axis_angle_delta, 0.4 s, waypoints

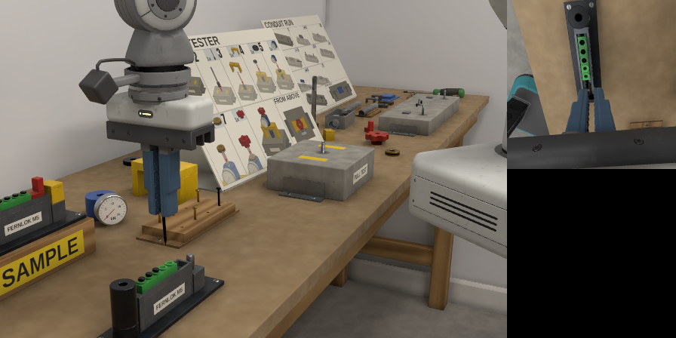R 59 640 126, 0 -1 -100, 82 58 0, 6. Camera -588 860 362, 85 -44 -28, -46 -89 0

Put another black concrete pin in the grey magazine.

position: -1.3 0.7 -0.8; rotation: 0.69 0.72 -0.03 0.3; gripper: 0.0
